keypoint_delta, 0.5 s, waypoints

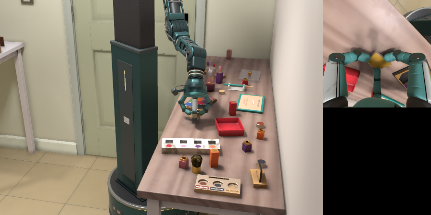R 133 688 1443, 1 100 -3, 10 3 99, 36, tips 0 -26 136, 23 13 137, -23 13 137. Base. Camera 710, 0 41 91, 100 0 0

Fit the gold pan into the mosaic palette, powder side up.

R507443572485494493532498439t500503498i495497497m506497497 B500500500
